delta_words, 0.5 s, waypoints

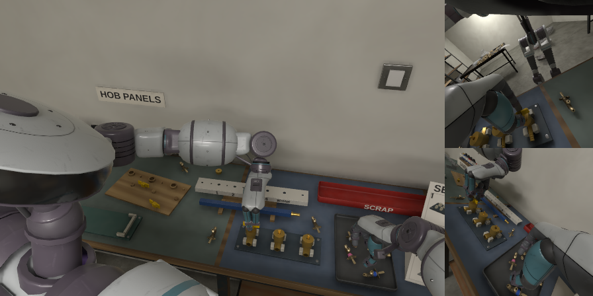R 372 857 655, -8 99 9, -19 -11 98, 28, tips 21 24 153, 22 91 155, 9 54 93. L 65 868 782, -1 100 -3, 14 4 99, 1, tips 21 -43 153, 24 -74 155, 9 -55 79. Base. Camera 954, -2 59 81, 100 3 0

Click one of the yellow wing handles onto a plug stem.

R up 1 close 1t500501500i500499500m500500500 L left 10 up 24 away 4 ccw 4 open 10t501509500i499491500m500500502 B500500500
